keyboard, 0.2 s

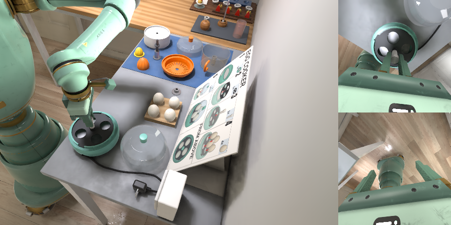R -496 561 181, 0 100 0, -75 0 -67, 110. L -213 549 392, 1 100 1, 11 0 -99, 20. Base. Camera 1517, 5 78 62, 100 -7 0

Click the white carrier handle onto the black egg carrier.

L> r3 x20
